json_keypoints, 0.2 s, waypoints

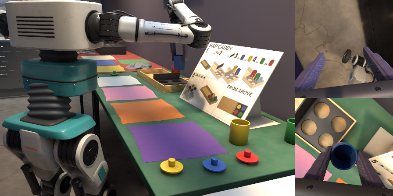R 478 -370 178, 19 -6 -98, -31 -95 -1, 54. L 330 419 226, -1 -1 -100, 57 -82 0, 90. Base. Camera -775 -716 361, 89 37 -29, 38 -92 1
{"right": {"points": [454.7, -363.4, 295.1, 489.4, -334.8, 177.8, 466.2, -405.6, 177.3]}, "left": {"points": [330.5, 419.7, 346.4, 361.1, 373.8, 226.5, 298.4, 464.1, 226.4]}, "base": [0.0, 0.0, 0.000]}

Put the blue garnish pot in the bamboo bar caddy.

{"right": {"points": [499.9, -365.5, 285.5, 533.1, -336.8, 168.5, 517.3, -404.9, 168.2]}, "left": {"points": [330.4, 419.8, 346.4, 361.1, 373.8, 226.5, 298.3, 464.1, 226.3]}}
